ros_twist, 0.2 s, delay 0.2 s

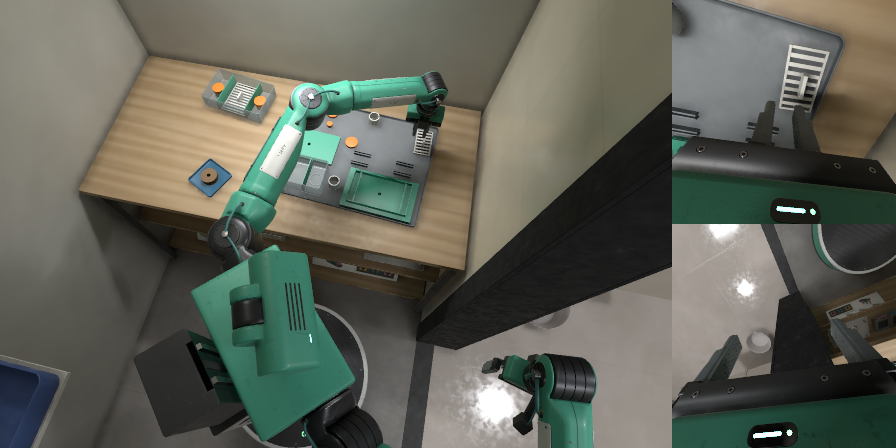R 434 -335 1092, 0 0 -100, -53 85 0, 110. L 756 382 886, -1 -1 -100, 71 -70 0, 22. Base. Camera 111 -166 2014, 19 34 -92, 85 -52 -1

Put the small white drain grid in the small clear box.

right_twist: {linear: {x: 0.000, y: 0.000, z: 0.000}, angular: {x: 0.00, y: 0.00, z: 0.00}}
right_gripper: {position: 0.110}
left_twist: {linear: {x: 0.011, y: 0.000, z: -0.008}, angular: {x: 0.00, y: 0.00, z: 0.00}}
left_gripper: {position: 0.022}
cmd_vel: {linear: {x: 0.000, y: 0.000}, angular: {z: 0.00}}
